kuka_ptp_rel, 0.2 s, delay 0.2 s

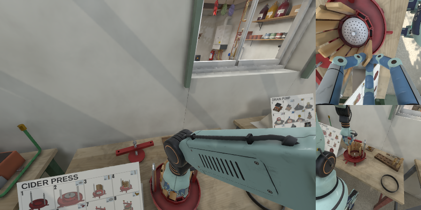R joints -21 -14 134 -8 48 -125, 262 90 199, 6 -2 -100, -87 49 -6, 5, tips 0 -14 146, 6 7 143, -6 7 143. Torso joints 199. Base. Camera 65 194 693, 85 -16 -50, -18 -98 0

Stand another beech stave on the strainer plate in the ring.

PTP_REL {A1 -0.23, A2 0.91, A3 -0.01, A4 -0.25, A5 -0.48, A6 0.48}
GRIP(0.0)
